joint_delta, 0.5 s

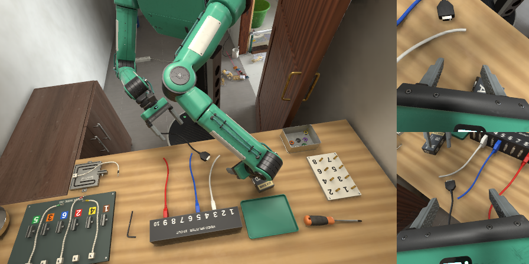R joints 27 4 -50 102 -139 68 -23, 490 180 166, 16 74 -65, 98 -17 4, 94. L joints 76 -5 113 83 -88 -96 -17, 468 461 71, -23 -50 -84, -91 42 0, 69. Torso joints 806. Camera 850 552 830, -49 -33 -81, -48 87 -6

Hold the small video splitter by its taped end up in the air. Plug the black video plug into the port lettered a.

R577373372298445526566478 L469611457342444465438526
